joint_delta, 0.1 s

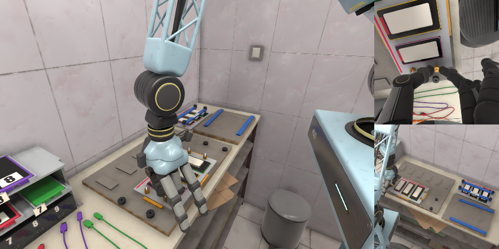R joints 10 35 23 135 -47 18 -101, 501 84 60, 0 0 -100, -91 41 0, 10, tips 0 -17 177, 30 109 169, 0 15 179, -30 108 170. Torso joints 481. Camera 309 418 447, 33 -84 -43, -93 -37 1

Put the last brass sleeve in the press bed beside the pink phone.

R492505490499494493507490t500505498i500500500m500493498r500501499
